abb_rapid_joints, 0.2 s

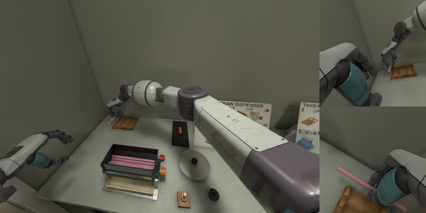R joints 114 9 -98 49 113 -43 -34, 952 128 84, 5 6 -100, 45 89 8, 6, tips 21 46 153, 30 73 155, 6 73 154. L joints 30 24 17 143 40 -74 16, 598 274 208, 49 -30 -82, -86 1 -51, 46, tips 21 -24 153, 30 -91 155, 6 -91 154. Torso joints 415. Base. Camera 230 -24 588, 81 -23 -54, -27 -96 0
T_ROB_R: MoveAbsJ [114.1,9.1,-97.8,49.1,113.4,-43.1,-34.3], vmax, fine, tool0;
T_ROB_R: g_MoveTo 6.4;
T_ROB_R: Set_thumb [21.5,46.0,152.8];
T_ROB_R: Set_index [29.7,72.6,154.5];
T_ROB_R: Set_middle [5.6,73.1,153.9];
T_ROB_L: MoveAbsJ [29.9,24.2,17.3,142.9,40.4,-74.3,16.3], vmax, fine, tool0;
T_ROB_L: g_MoveTo 46.4;
T_ROB_L: Set_thumb [21.4,-24.4,152.8];
T_ROB_L: Set_index [29.9,-91.2,154.6];
T_ROB_L: Set_middle [6.1,-91.3,154.3];
Set_torso [415.0];
Set_base [0.0,0.0,0.0];

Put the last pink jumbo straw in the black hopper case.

T_ROB_R: MoveAbsJ [121.9,14.6,-105.4,64.8,105.7,-36.9,-12.1], vmax, fine, tool0;
T_ROB_R: g_MoveTo 0.0;
T_ROB_R: Set_thumb [22.3,56.3,149.4];
T_ROB_R: Set_index [29.5,65.9,152.2];
T_ROB_R: Set_middle [5.8,70.3,153.2];
T_ROB_L: MoveAbsJ [29.8,24.2,17.4,142.9,40.4,-74.3,16.3], vmax, fine, tool0;
T_ROB_L: g_MoveTo 46.8;
T_ROB_L: Set_thumb [21.4,-24.2,152.8];
T_ROB_L: Set_index [29.9,-91.3,154.6];
T_ROB_L: Set_middle [6.2,-91.3,154.2];
Set_base [-0.1,0.1,0.0];
